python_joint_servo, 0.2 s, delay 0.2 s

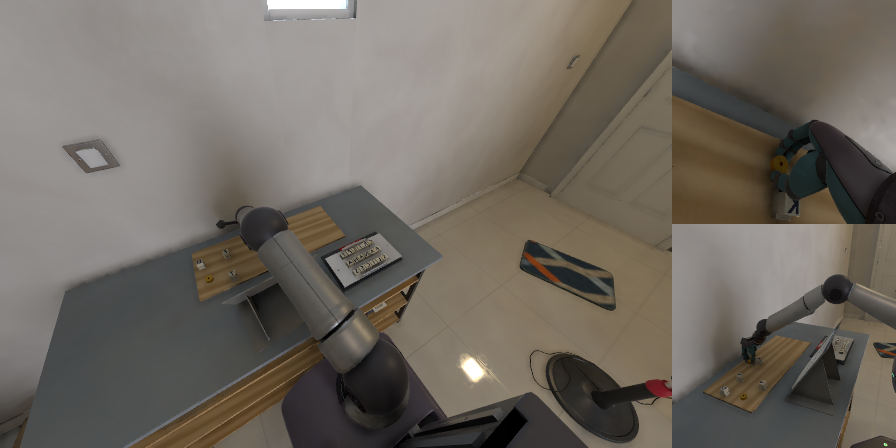R joints -13 69 -11 54 -14 24 37, 790 70 773, 0 0 -100, 97 -24 0, 19, tips 16 29 124, 24 64 125, 6 63 125, -10 40 62, -21 39 56. Torso joints 629. Base. Head -31 44. Camera 14 112 1518, 61 -37 -70, -51 -86 0
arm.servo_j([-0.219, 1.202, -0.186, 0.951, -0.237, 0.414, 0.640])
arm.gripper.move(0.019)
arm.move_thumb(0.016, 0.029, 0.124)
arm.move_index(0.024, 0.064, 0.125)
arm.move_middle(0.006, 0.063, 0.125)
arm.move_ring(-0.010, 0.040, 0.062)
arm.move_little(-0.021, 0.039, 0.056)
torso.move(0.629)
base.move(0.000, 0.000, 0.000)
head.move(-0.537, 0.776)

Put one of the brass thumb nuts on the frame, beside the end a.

arm.servo_j([-0.214, 1.128, -0.172, 0.975, -0.234, 0.457, 0.613])
arm.gripper.move(0.004)
arm.move_thumb(0.017, 0.047, 0.118)
arm.move_index(0.023, 0.055, 0.122)
arm.move_middle(0.006, 0.055, 0.122)
arm.move_ring(-0.010, 0.040, 0.058)
arm.move_little(-0.021, 0.039, 0.053)
